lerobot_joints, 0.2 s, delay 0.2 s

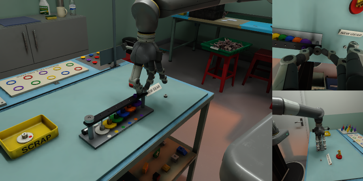R joints 55 65 82 109 -95 90 99, 572 -1 114, 0 0 -100, 24 -97 0, 24, tips 0 -25 176, 30 103 174, 0 22 178, -30 102 174. Torso joints 733. Base. Camera 34 471 493, 68 -55 -49, -62 -79 3
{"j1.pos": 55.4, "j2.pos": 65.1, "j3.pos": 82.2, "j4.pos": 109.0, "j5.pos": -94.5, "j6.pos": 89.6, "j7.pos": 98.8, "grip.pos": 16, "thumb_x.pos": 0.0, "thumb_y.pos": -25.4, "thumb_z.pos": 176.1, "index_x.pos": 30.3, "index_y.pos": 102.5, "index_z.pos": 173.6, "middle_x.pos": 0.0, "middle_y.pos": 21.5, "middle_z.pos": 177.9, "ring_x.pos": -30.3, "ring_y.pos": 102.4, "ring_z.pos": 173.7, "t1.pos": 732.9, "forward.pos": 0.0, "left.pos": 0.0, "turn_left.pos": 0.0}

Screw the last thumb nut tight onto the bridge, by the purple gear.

{"j1.pos": 55.6, "j2.pos": 66.0, "j3.pos": 82.9, "j4.pos": 109.3, "j5.pos": -96.0, "j6.pos": 90.6, "j7.pos": 143.8, "grip.pos": 6, "thumb_x.pos": 0.0, "thumb_y.pos": -22.5, "thumb_z.pos": 175.1, "index_x.pos": 30.3, "index_y.pos": 105.0, "index_z.pos": 172.1, "middle_x.pos": 0.0, "middle_y.pos": 17.0, "middle_z.pos": 176.9, "ring_x.pos": -30.3, "ring_y.pos": 104.9, "ring_z.pos": 172.2, "t1.pos": 733.5, "forward.pos": 0.0, "left.pos": 0.0, "turn_left.pos": 0.0}
